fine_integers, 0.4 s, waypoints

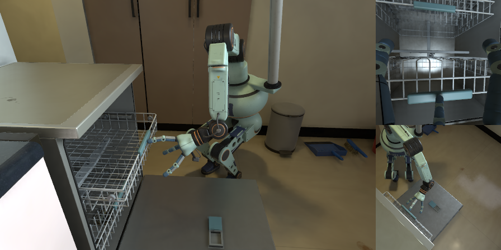R 592 160 548, 73 -52 -44, 68 58 44, 142, tips 0 -82 147, 71 41 147, -69 43 147. Camera 1003 794 1086, -58 -66 -47, -75 66 0
59211,16039,54768,10861,17100,-673,14210,0,-8191,14664,7077,4083,14671,-6927,4302,14682

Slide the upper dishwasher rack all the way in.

66321,8770,54766,11108,17260,-606,14210,0,-8180,14669,7070,4074,14675,-7484,3883,14582
